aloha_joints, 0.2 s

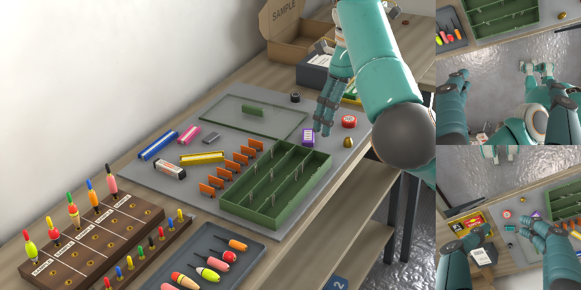R joints 154 35 -78 72 119 -105 -15, 475 53 1032, 0 0 -100, 0 100 0, 49, tips 0 -39 146, 12 26 147, -12 26 147. L joints 76 138 -4 117 -35 106 -53, 289 331 1058, 0 0 -100, 0 -100 0, 126, tips 0 75 145, 12 -74 147, -12 -74 147. Torso joints 292. Base. Camera -314 1041 1626, 69 -46 -56, -60 -79 -9
[1.319, 2.402, -0.067, 2.034, -0.604, 1.852, -0.931, 1.00, 0.000, 0.075, 0.145, 0.012, -0.074, 0.147, -0.012, -0.074, 0.147, 2.682, 0.609, -1.354, 1.254, 2.079, -1.825, -0.264, 0.39, 0.000, -0.039, 0.146, 0.012, 0.026, 0.147, -0.012, 0.026, 0.147, 0.292, 0.000, 0.000, 0.000]

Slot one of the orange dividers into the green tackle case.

[1.320, 2.398, -0.073, 2.032, -0.609, 1.852, -0.934, 1.00, 0.000, 0.075, 0.145, 0.012, -0.074, 0.147, -0.012, -0.074, 0.147, 2.682, 0.603, -1.356, 1.244, 2.077, -1.827, -0.268, 0.22, 0.000, -0.027, 0.146, 0.012, 0.014, 0.147, -0.012, 0.014, 0.147, 0.292, 0.004, 0.003, 0.023]
